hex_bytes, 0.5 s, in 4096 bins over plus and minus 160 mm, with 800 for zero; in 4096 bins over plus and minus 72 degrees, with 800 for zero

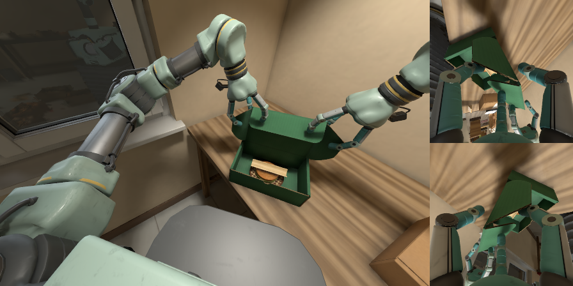R 326 278 327, -28 92 28, -56 9 -82, 69, tips 0 -42 147, 36 21 147, -37 22 147. L 121 279 414, 40 92 0, 21 -9 97, 68, tips 0 42 147, 36 -21 147, -38 -21 147. Base. Camera 495, 0 70 71, 100 0 0

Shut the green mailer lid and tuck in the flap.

8AF7D482B94096CAA985B8008008008008008008008008008B783282E6C896955486A80080080080080080080D7FF7FA800800800
